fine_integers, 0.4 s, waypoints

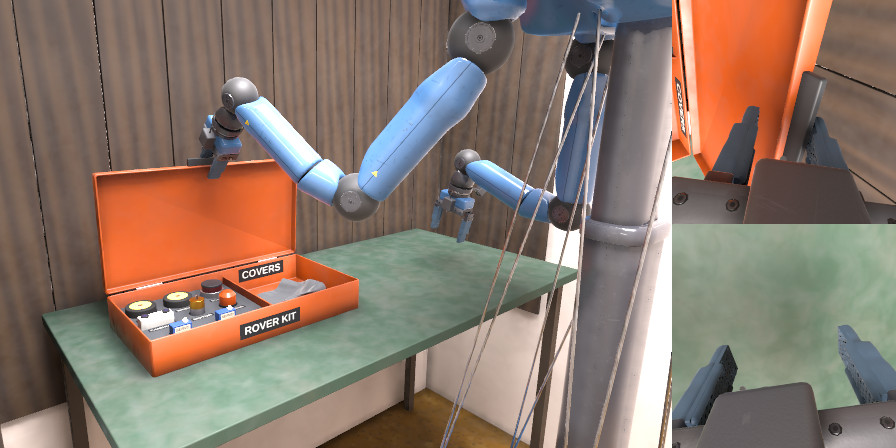R 445 -209 111, 24 0 -97, 97 0 24, 94. L 628 478 347, 71 0 -71, 71 0 71, 45. Base. Camera -462 990 492, 75 -62 -24, -64 -77 1
44541,-20885,11148,20934,20944,2562,9393,62773,47811,34700,17617,17592,7250,4469,0,0,0

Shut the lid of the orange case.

44553,-20860,11167,20931,20942,2558,9393,58301,47867,34127,17637,17610,7222,4387,0,-1,-1
